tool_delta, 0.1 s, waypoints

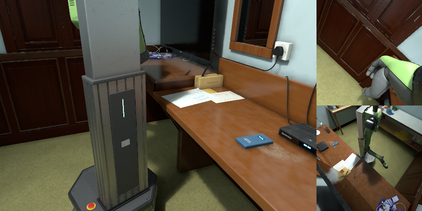R -324 485 1674, 0 97 22, -46 -20 87, 37, tips 15 21 125, 24 73 125, 6 73 126, -9 41 66. Base. Camera 1226, 0 39 92, 100 0 0

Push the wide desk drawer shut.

R508501493500500500508t500496500i500504500m500504500r500500500 B500500500
